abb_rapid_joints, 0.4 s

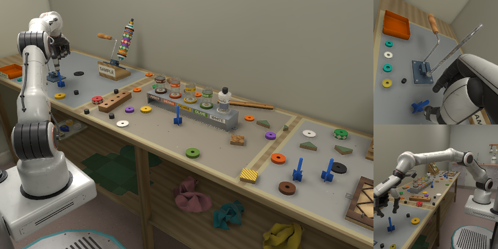R joints -56 45 51 -10 55 -22, 487 703 923, 0 0 -100, 47 88 0, 22, tips 22 36 177, 22 96 178, 9 62 105, -14 57 94, -30 55 85. Torso joints 375. Base. Camera -230 -932 1518, 63 59 -50, 69 -73 1
MoveAbsJ [-56.3,44.6,51.3,-9.9,55.0,-22.5], vmax, fine, tool0;
g_MoveTo 22.0;
Set_thumb [21.7,35.9,176.6];
Set_index [21.5,96.5,178.2];
Set_middle [9.0,62.1,105.4];
Set_ring [-14.1,57.1,93.9];
Set_little [-30.2,55.2,84.7];
Set_torso [375.4];
Set_base [0.0,0.0,0.0];

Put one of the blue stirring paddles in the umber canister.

MoveAbsJ [-56.2,45.2,54.5,-8.2,50.6,-21.7], vmax, fine, tool0;
g_MoveTo 22.5;
Set_thumb [21.8,35.7,176.7];
Set_index [21.6,97.5,178.2];
Set_middle [8.8,61.7,106.1];
Set_ring [-14.1,57.1,94.0];
Set_little [-29.6,55.0,84.1];
